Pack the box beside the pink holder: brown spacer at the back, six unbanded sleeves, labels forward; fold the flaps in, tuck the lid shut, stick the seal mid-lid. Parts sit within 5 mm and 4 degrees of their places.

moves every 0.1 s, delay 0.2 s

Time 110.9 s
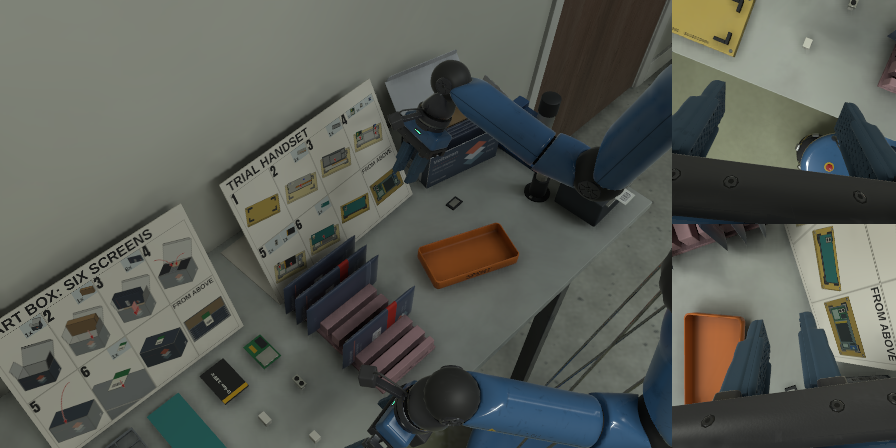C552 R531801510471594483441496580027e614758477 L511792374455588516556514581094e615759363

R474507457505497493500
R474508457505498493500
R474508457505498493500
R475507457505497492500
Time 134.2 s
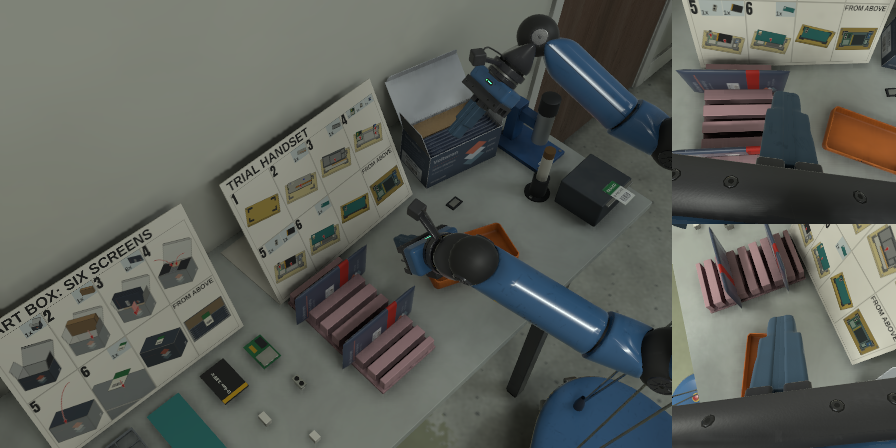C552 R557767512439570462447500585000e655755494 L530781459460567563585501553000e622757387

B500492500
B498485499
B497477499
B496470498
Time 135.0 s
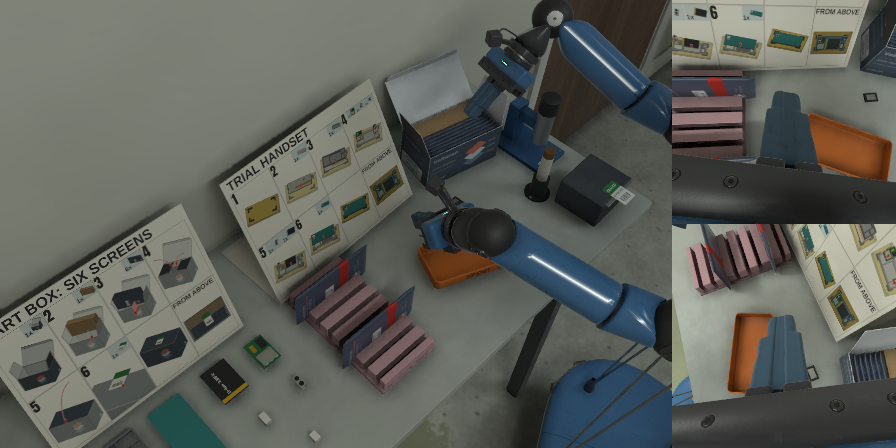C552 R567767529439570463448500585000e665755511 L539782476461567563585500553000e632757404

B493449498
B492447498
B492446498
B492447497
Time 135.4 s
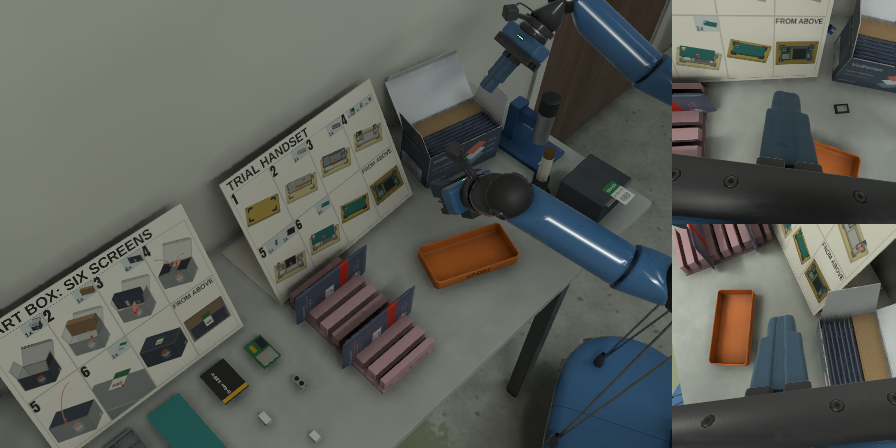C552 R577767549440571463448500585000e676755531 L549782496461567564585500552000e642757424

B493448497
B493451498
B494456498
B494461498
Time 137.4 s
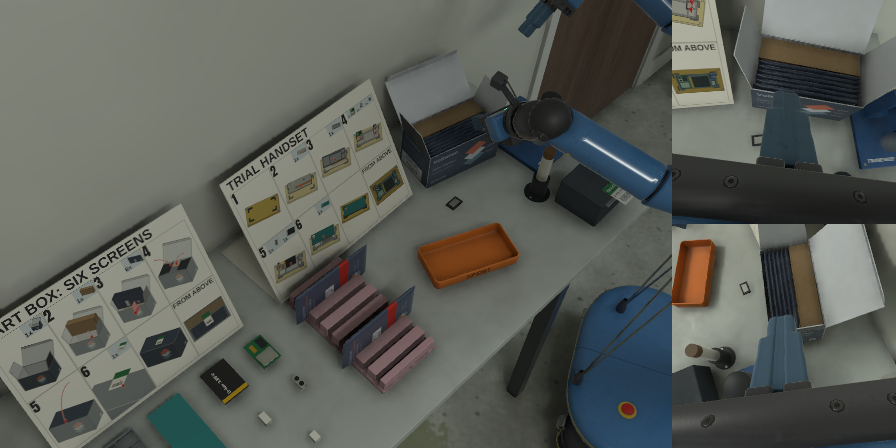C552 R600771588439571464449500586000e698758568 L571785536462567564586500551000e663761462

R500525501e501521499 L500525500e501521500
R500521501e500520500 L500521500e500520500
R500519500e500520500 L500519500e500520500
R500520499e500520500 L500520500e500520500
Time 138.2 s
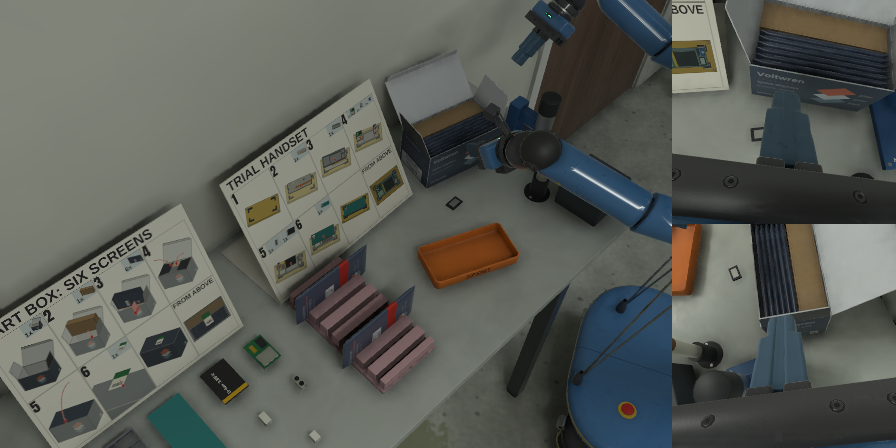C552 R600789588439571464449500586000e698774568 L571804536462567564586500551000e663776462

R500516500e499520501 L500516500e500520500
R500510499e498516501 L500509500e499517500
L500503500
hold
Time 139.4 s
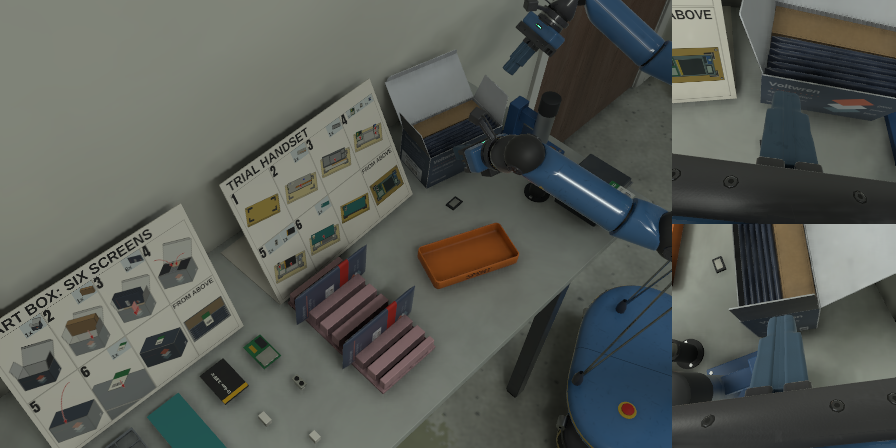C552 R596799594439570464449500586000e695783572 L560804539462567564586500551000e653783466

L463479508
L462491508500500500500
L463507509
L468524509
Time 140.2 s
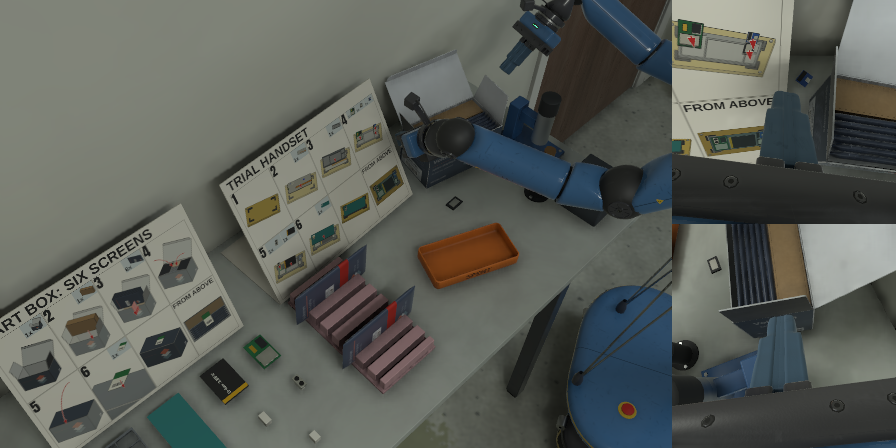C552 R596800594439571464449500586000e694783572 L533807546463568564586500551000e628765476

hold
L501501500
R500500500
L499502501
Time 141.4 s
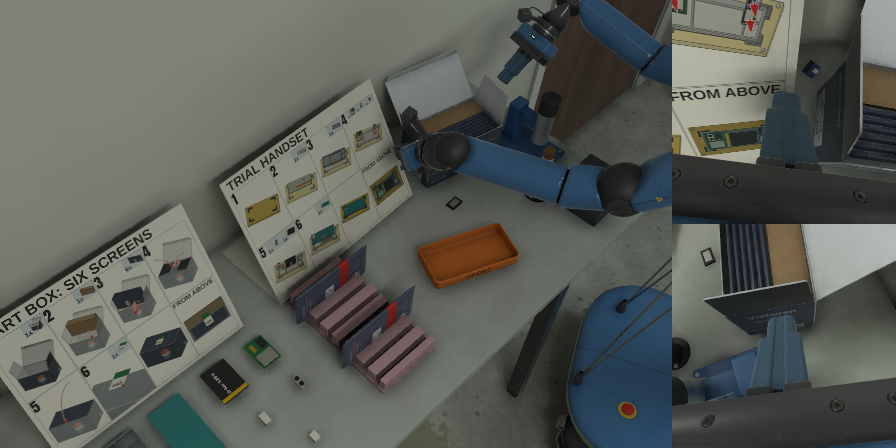C552 R595809593439570464449500586000e696783570 L534816547463567564586500551000e629766476

R482496488 L526481515
R480496487 L527486515
R480500487500500499500 L524493515501500500500
R479505488 L521499514
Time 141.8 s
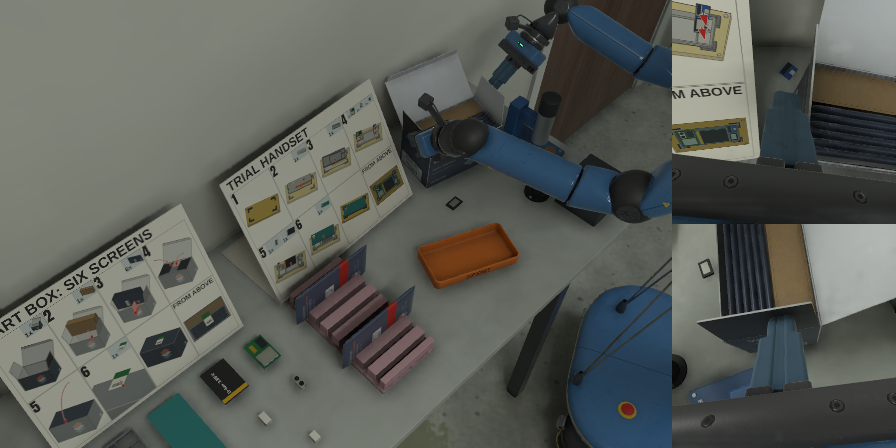C552 R587809588439571464449500586000e691781570 L544809552462567563586500551000e637772477

R480509488 L518503512500500500500
R484510490 L517507511
R489511493 L517510510
R492512495 L516515509
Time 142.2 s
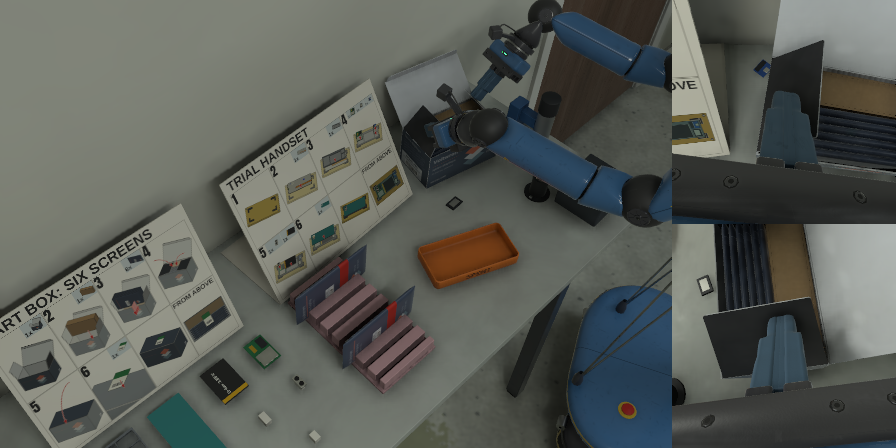C552 R578812583440571464449501586000e685779570 L553810558462567564586500551000e642775477

R493512495 L513518507
R495510497 L509516505
R497508498 L505511503500500500540
R499504499 L505505502500500500540
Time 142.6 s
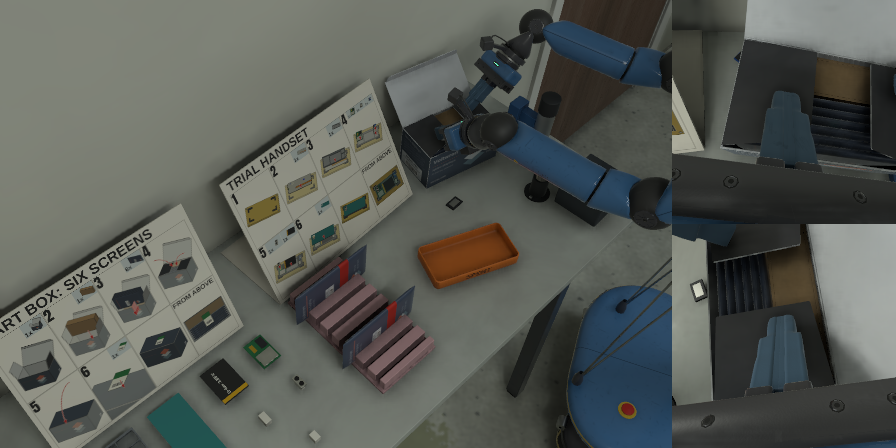C552 R575817581440571464449500586000e683778569 L558817561462567564586500551000e646777478

L508500503500500500540
L510498504500500500540
L510498505500500500540
L509499505500500500540
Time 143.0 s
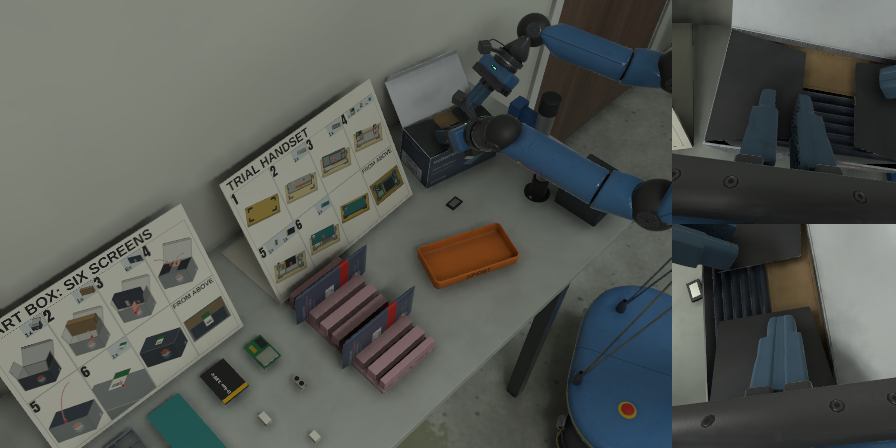C552 R575818581440571464449500586000e683778569 L561818562462567564586500551031e648778477

L509499504500500500535
L510500504
L511501505
L512501506
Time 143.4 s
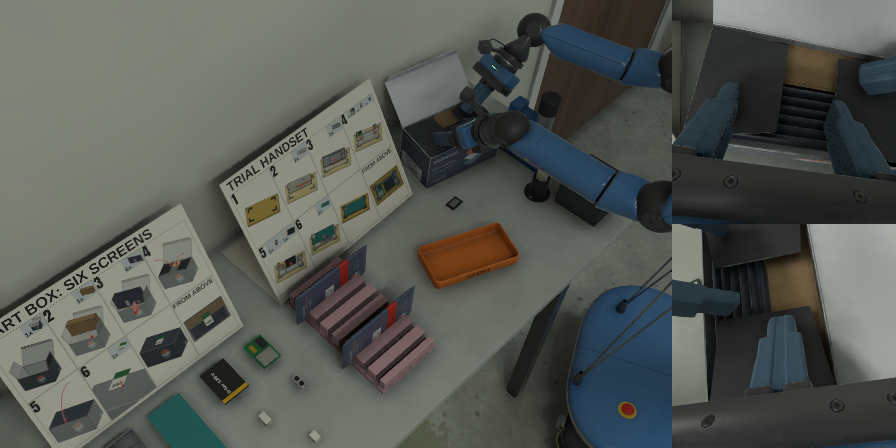C552 R575818581440571464449500586000e683778569 L566818564462567564586500551080e651779477

L511500505
L507500503
L502500501
hold
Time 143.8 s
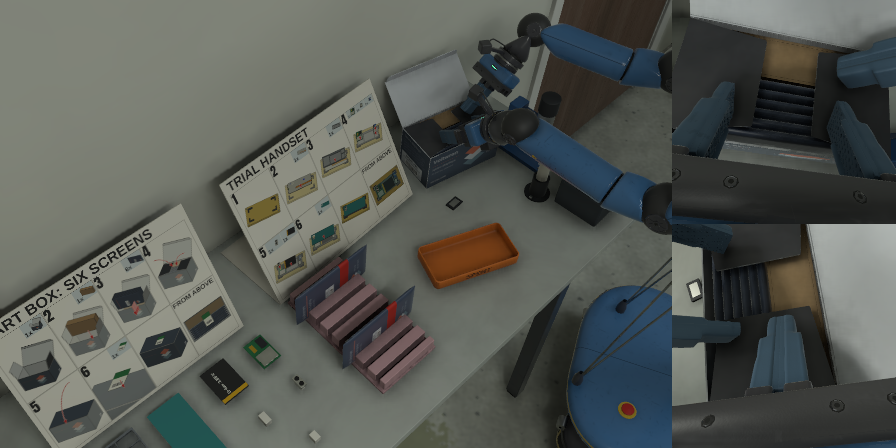C552 R575818581440571464449500586000e683778569 L570818566462567564586500551080e653780477

hold
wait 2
L500499500
R500500499 L500498499
hold
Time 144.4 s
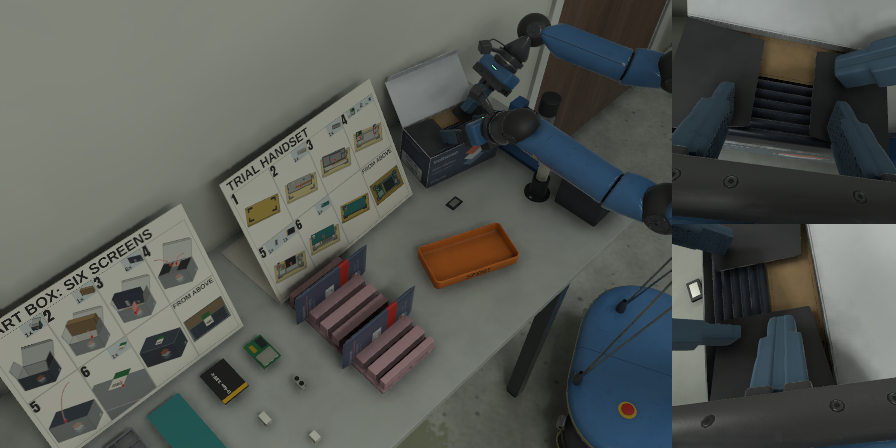C552 R575818581440571464449500586000e683778569 L570818566462567564586500551080e653780477

hold
L501500500
hold
R508495507498502504500
R522486520496506509500
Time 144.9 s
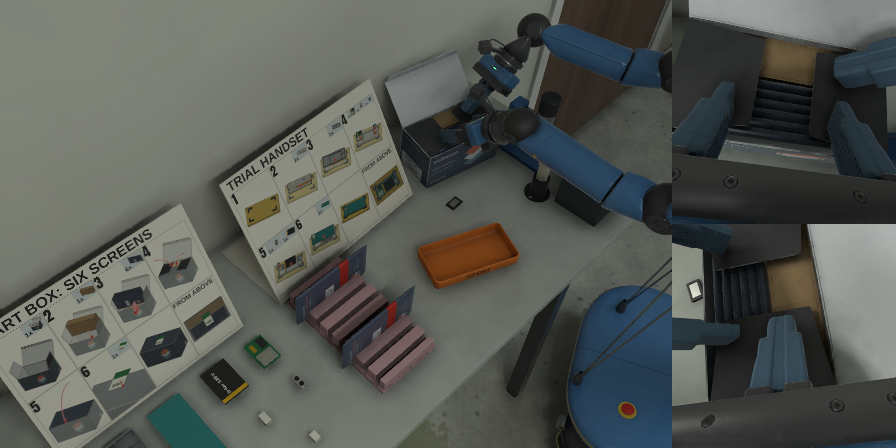C552 R575818581439571464449500586000e683778569 L570818566462567564586500551080e653781477

R530480530494509512500
R529480533493509513500
R517488536494507511500
R498500539496504509500
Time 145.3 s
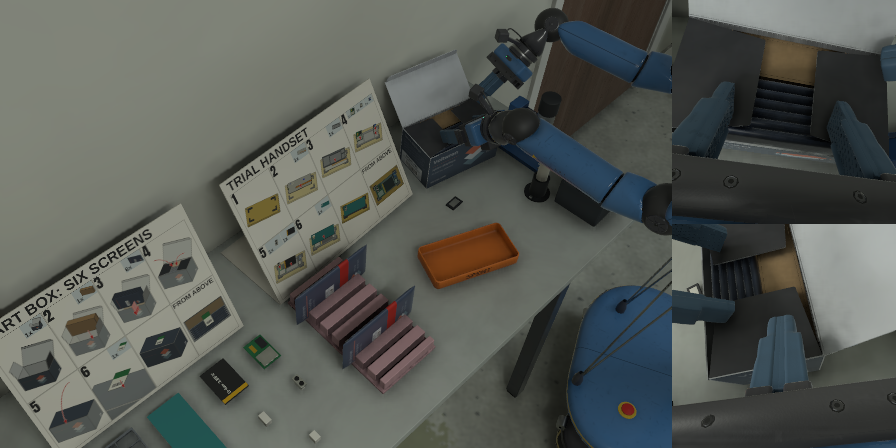C552 R584812590427560466458500591000e696784569 L570818566462567564586500551080e653781477

R483508542497502507500
R476512544498501505500
R475511537498500504500
R475508522499500503500
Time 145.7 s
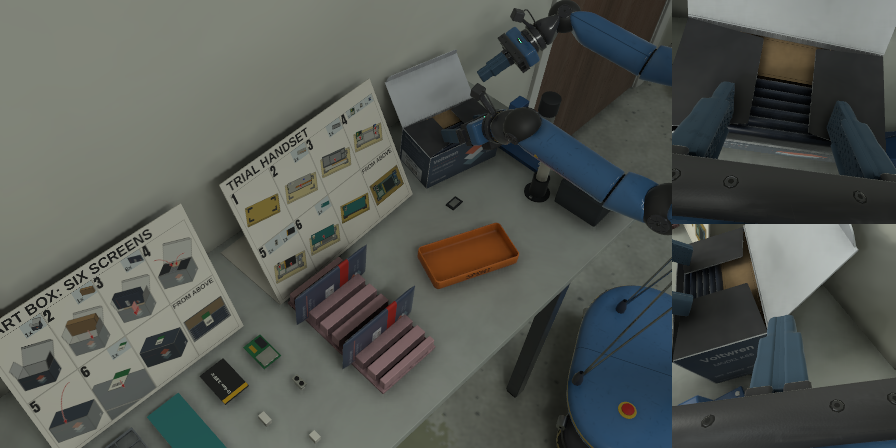C552 R584812605419549467463500593000e694781575 L570817566462567564586500551080e653781477

R474504506500501502500
R473501491
R479500487
R490500493
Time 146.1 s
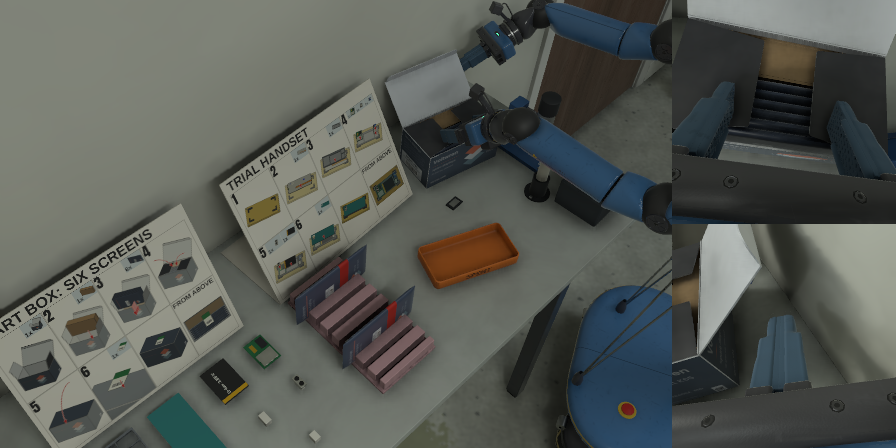C552 R571816615416544467463500593000e679769587 L570818566462567564586500551080e653781477

hold
R500500500
hold
R502493498
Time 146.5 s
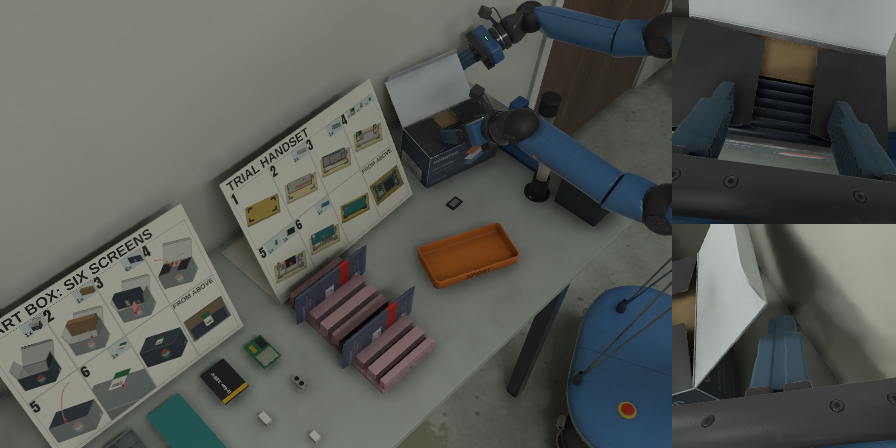C552 R567816613416544467463500593000e677768586 L570818566462567564586500551080e653781477

R504482494 L500500500
R506474490500499500500
R509471485500496500500 L501500500
R512473480500494500500
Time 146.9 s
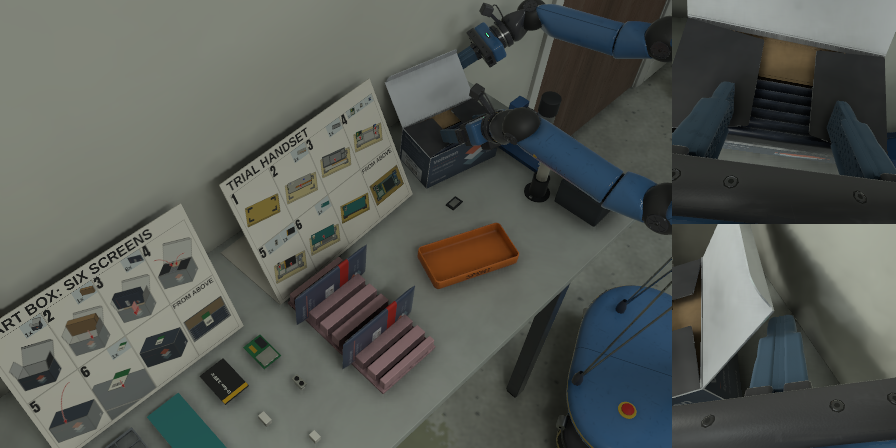C552 R568811611417544467463500593000e681772583 L570818566462567564586500551080e653780477

R515477475500493500500
R517482471500492500500
R519488468499491500500
R518494468500491499500
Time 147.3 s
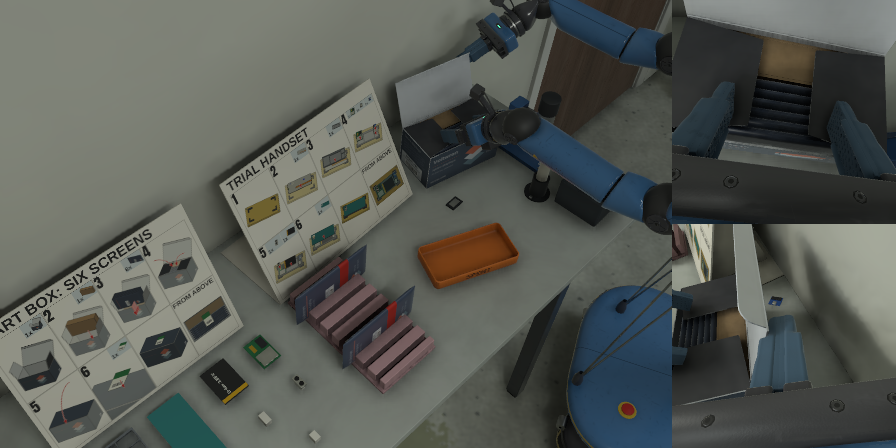C552 R573800602420545460455500589000e686777578 L570818566462567564586500551080e653781477

R514498469502491497500
R510504471505491493500 L501499499
R508513473508491489500 L502497496
R507514478508493489500 L504497492
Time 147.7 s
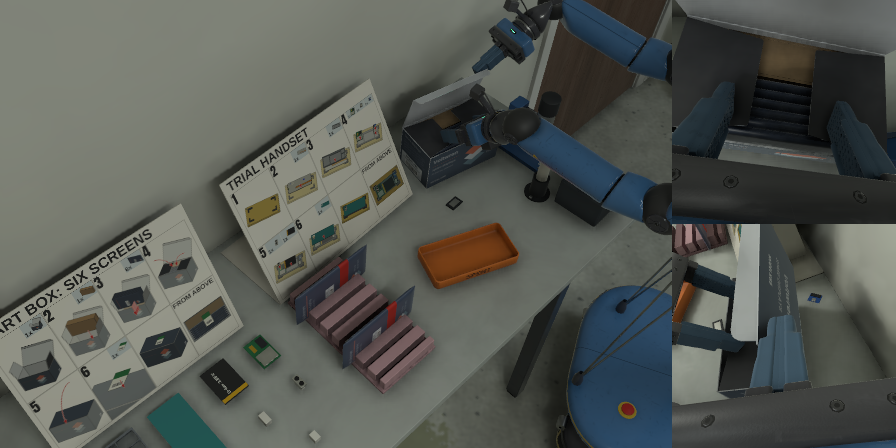C552 R580798588427548451444500583000e689780573 L570818566462567564586500551080e653781477

R505511487506497492500 L506498488
R504508493504499495500 L509499486
R503507494503500496500 L510500486
R503507495503500496500 L508500488497500498500
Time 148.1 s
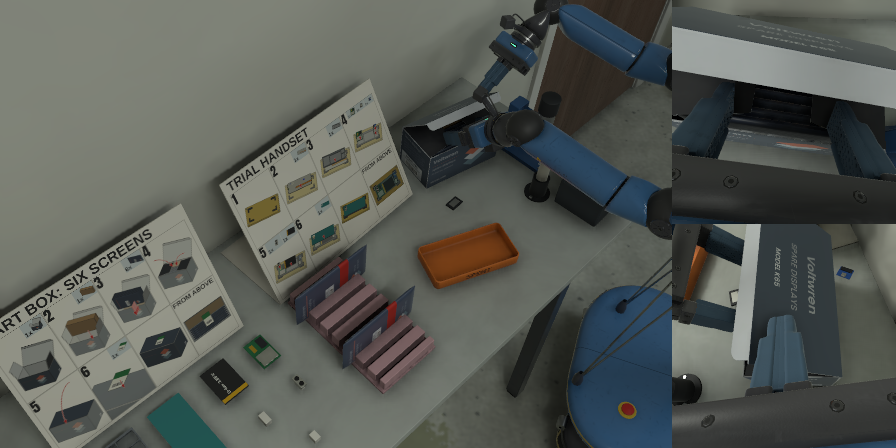C552 R583804580439563452438500578000e688780571 L572817562462567564586500551080e657783473

R503508495504500495500 L506502491492500495500
R502509495503500495500 L504504492488500493500
R502510496503500496500 L504504493486500492500
R502509497 L505504493486500491500
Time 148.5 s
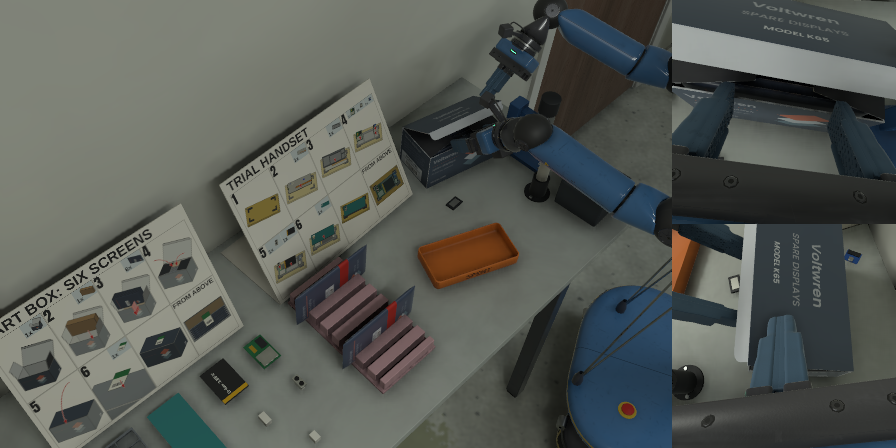C552 R584807578444569455438500578000e687780569 L576818557465574558586500551080e657783473

R502508497501500499500 L505503493486500491500
R502507497 L505503492486500491500
R501506498 L505503491486500492500
R501504499 L504502493489500494500
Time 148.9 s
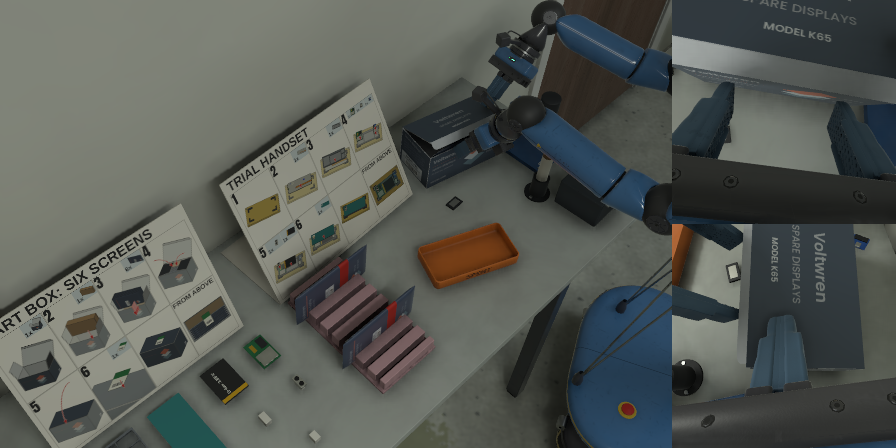C552 R585811576446572457438500578000e688781568 L577820554476588541586500551080e651779479

hold
hold
hold
R500500499 L498500503500501499500
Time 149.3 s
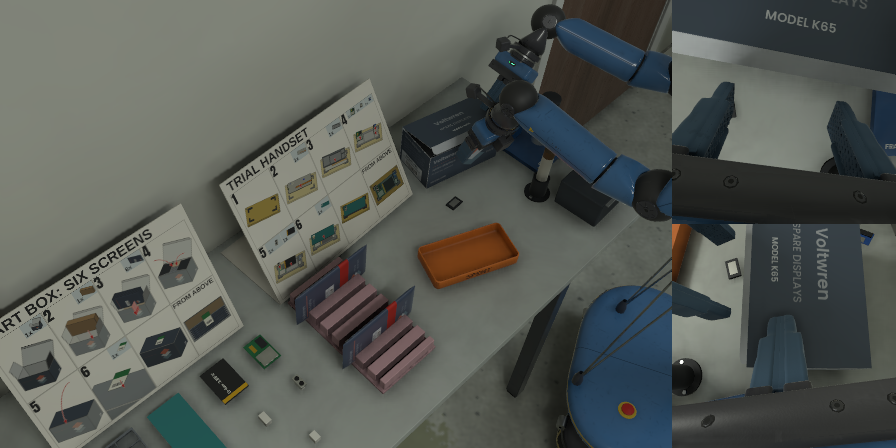C552 R585813576446572457438500578000e688781568 L578820552482594530586500551080e649777482

R500501499 L495501507
R500502500 L494501509
R500502500 L495500508
R501502500 L496500506
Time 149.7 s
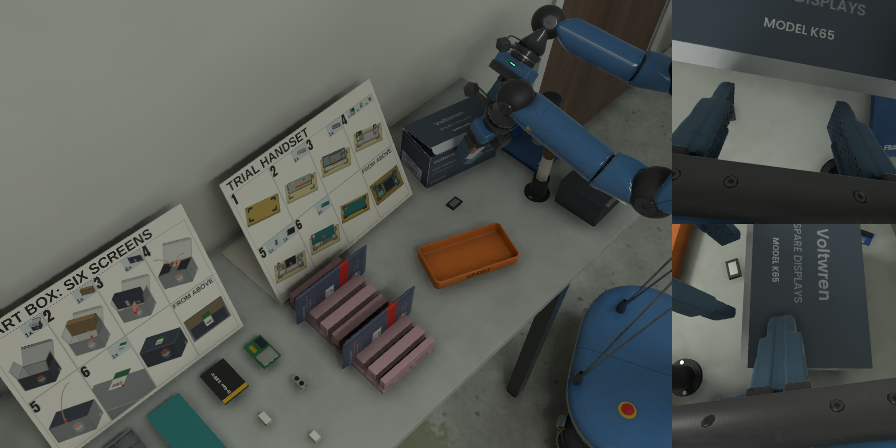C552 R585813576446572457438500578000e688781567 L577821554483594530586499551080e646774484

R501502499 L497499505
R501503499
R501504499
hold
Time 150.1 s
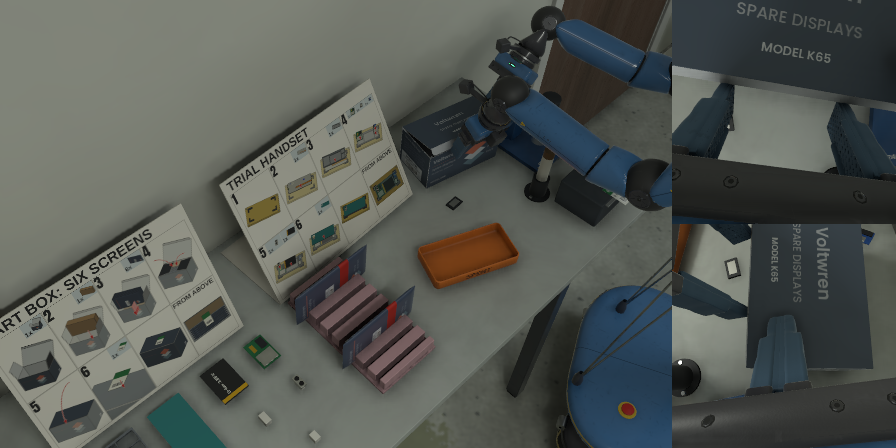C552 R585814576446572457438500578000e689781567 L576821556483594529586499551080e645773486

R500501500
R500502500
R500502500
hold
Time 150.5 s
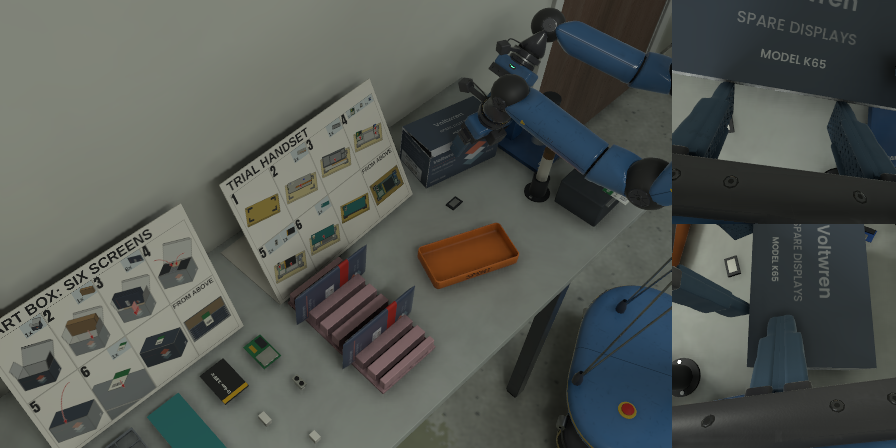C552 R585815576446572457438500578000e689781567 L576821556483594530586499551080e645773486

L499501501
R500503500 L499501502
L499500502
hold
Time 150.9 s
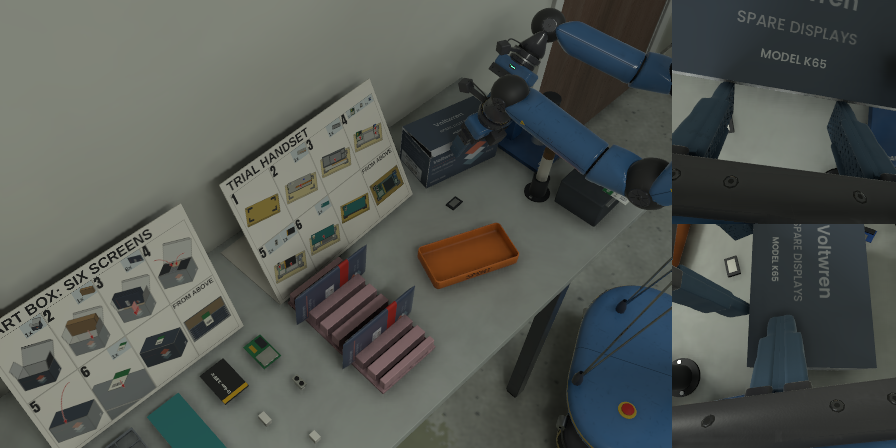C552 R585815576446572457438500578000e689781567 L576821556483594529586499551080e645773486

L499499501501500501500
R500504499 L502499496506500504500
R500505499 L506498489511500507500
R500506499 L509496484514500508500
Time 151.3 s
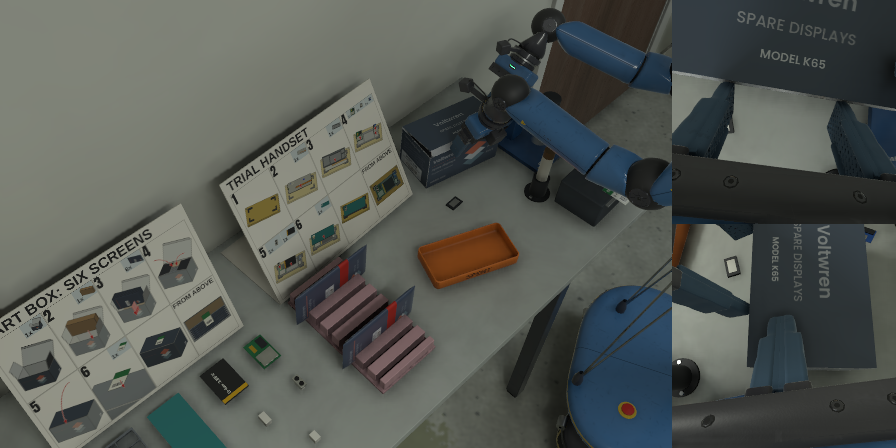C552 R585815576445572457438500578000e689781567 L576820556481592533586500551080e647775484

L509494484515500508500
R500507499 L505496490509500506500
L501499497503500502500
hold
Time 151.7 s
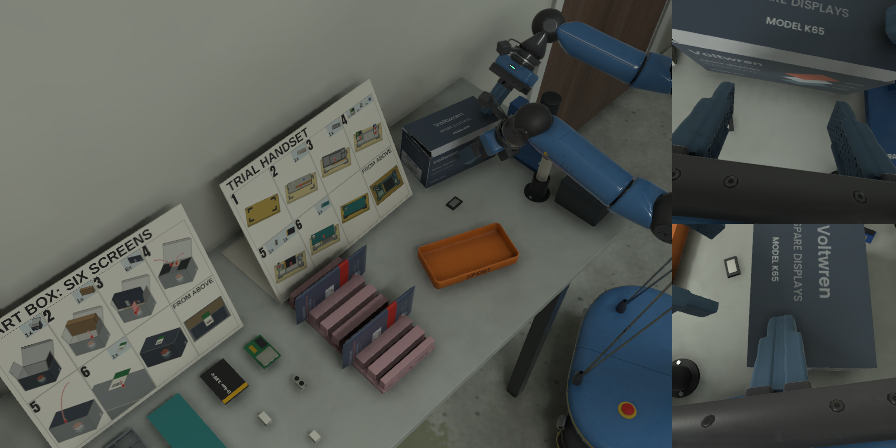C552 R585815576445572457438499578000e689781567 L580818550471582549586500551080e658784472

hold
hold
hold
L498501501
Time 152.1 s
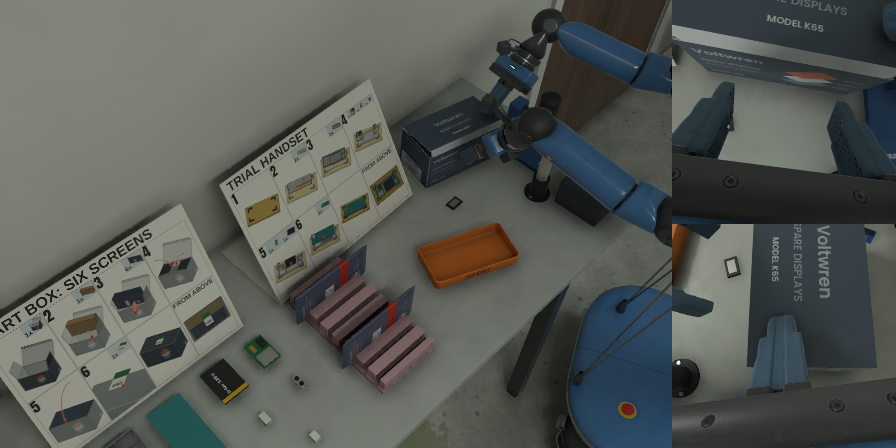C552 R585815576445571457438500578000e689781567 L580818550471582549586500551080e658784472

hold
hold
L499501500
hold
R500506499 L498501501499500499500
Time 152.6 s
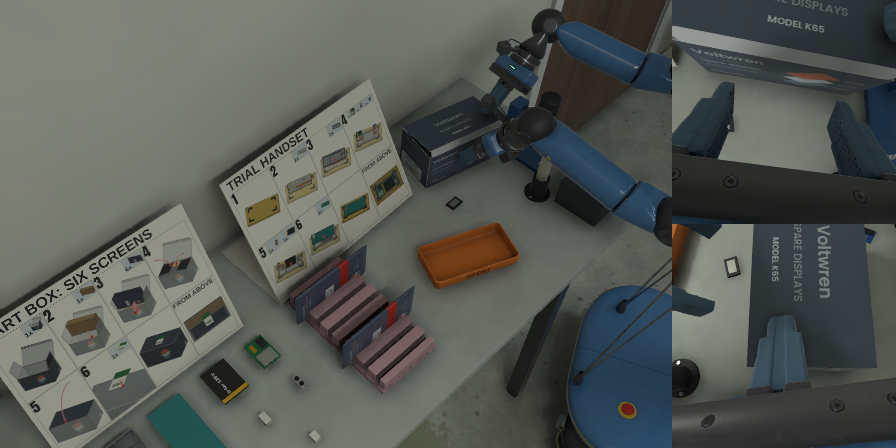C552 R585815576445571457438500578000e689781567 L579819550471582549586500551080e658784472

R500504500 L495504506494500496500
R500502500 L492507511488500493500
R500501500 L492506512485500492500
L494503511486500492500
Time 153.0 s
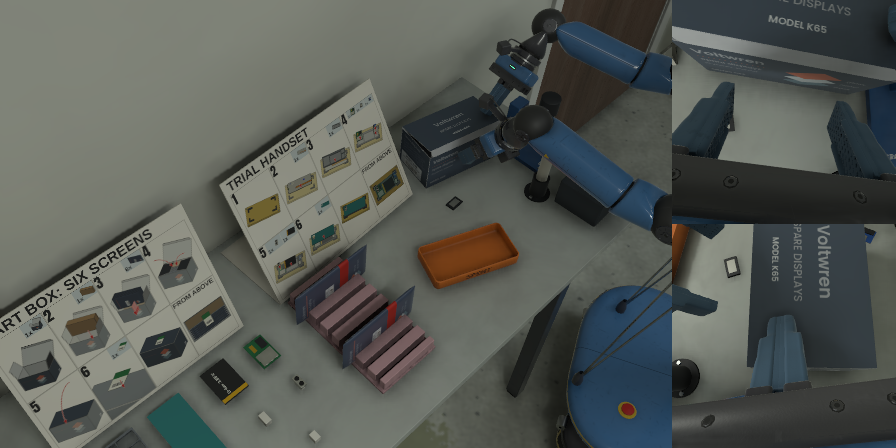C552 R585815576445572457438500578000e689781567 L579819551473585546586500551080e655782474

R500500500 L496500508492500495500
L497499505
L498500503
L499500502500500500500
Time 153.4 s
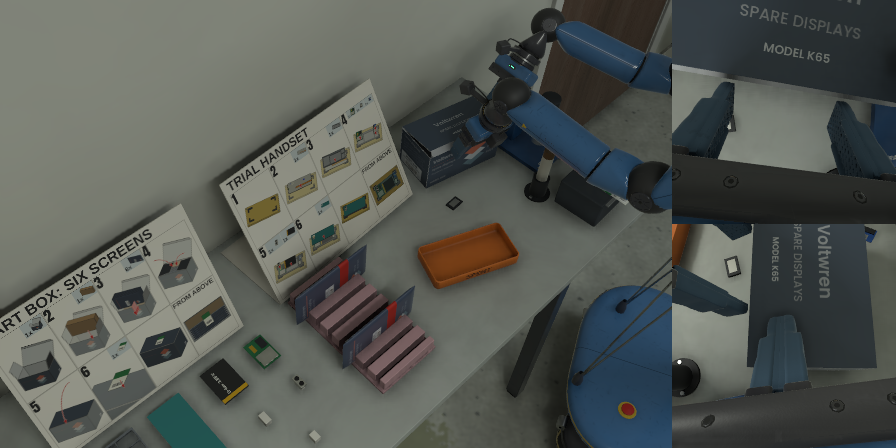C552 R585815576446572457438500578000e689781567 L576821556483594530586500551080e645773486

R500501500 L499500502
L498500502
L499500502
L499500502
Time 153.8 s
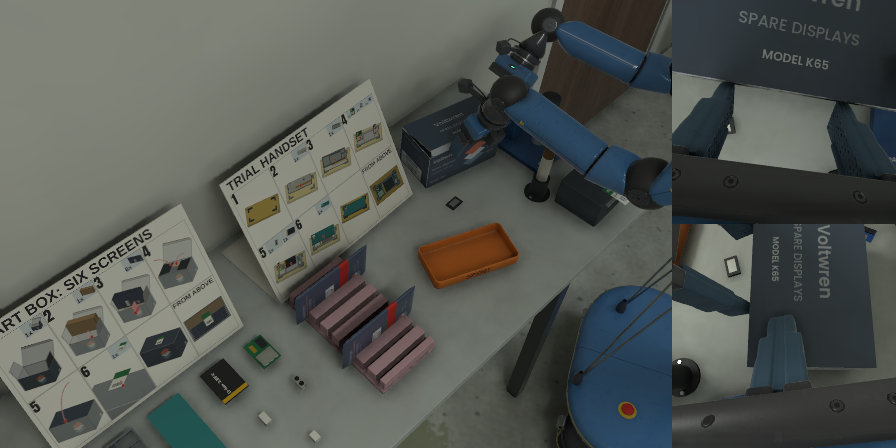C552 R585815576446572457438500578000e689781567 L575821556483594530586500551080e644772486

hold
L499499502
R500501499
hold
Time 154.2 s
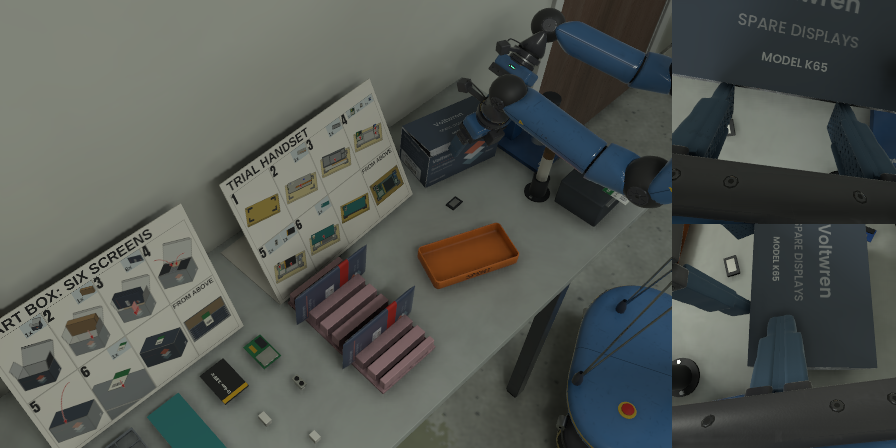C552 R585815576446572457438500578000e689781567 L575821557483594529586500550080e644772487

L499500501
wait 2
R501501500 L499499500
L499499500500500500500
L500500499
R500501500
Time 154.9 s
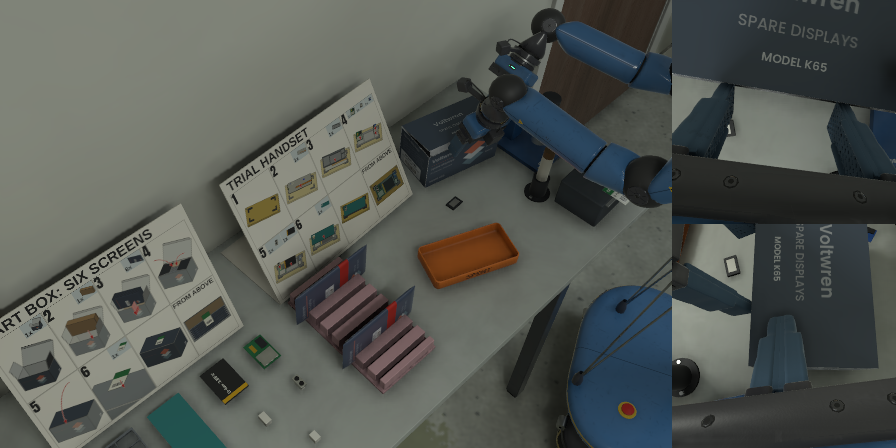C552 R585815576446572457438500578000e689781567 L575821557483594529587500550080e644772487

R500502500
hold
R500501500 L500499499
R500501500 L501499498501500501500
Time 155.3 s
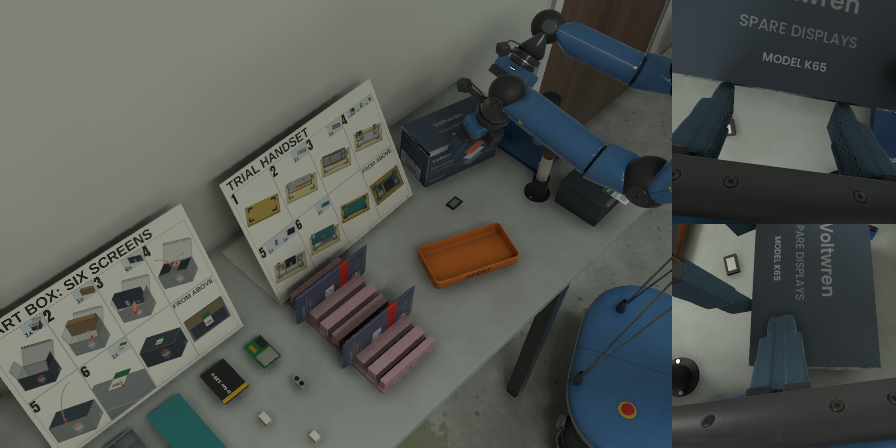C552 R585816576446572457438500578000e689781567 L575821557483594529587500550080e644772487

R500502500 L504499494506500504500
L506499490512500507500
L508496487515501508500
L508494486514501508500
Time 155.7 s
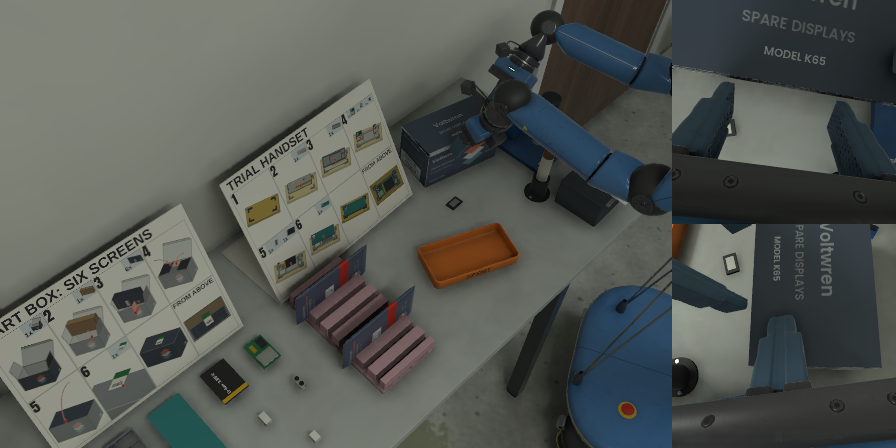C552 R585817576446572457438500578000e689781567 L576821554478590538587500550080e649778481

L505495490509500505500
L502498497
R500500500
L500501501500500500500
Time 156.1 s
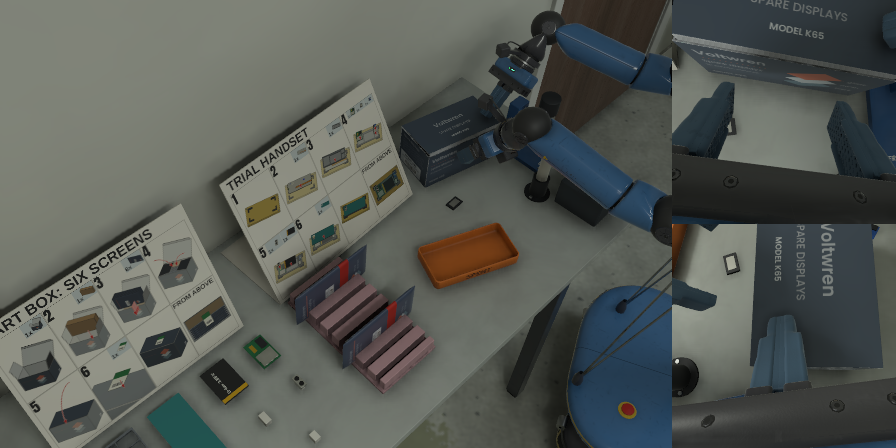C552 R585816575446572457438500578000e689781567 L578819550472582550587500550080e657783472

hold
R500502500
R501504500
R501505500
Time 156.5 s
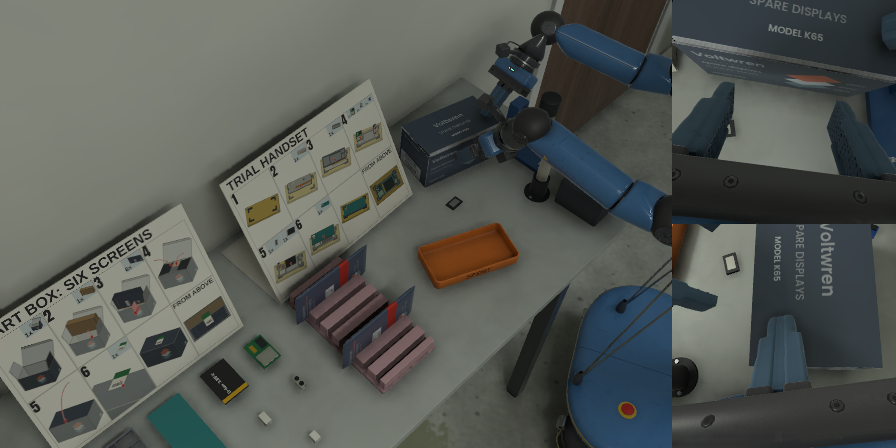C552 R585817575446572457438500578000e689781567 L578819550472582550587500550080e657783472

R500505500
hold
R500501500
R500493500
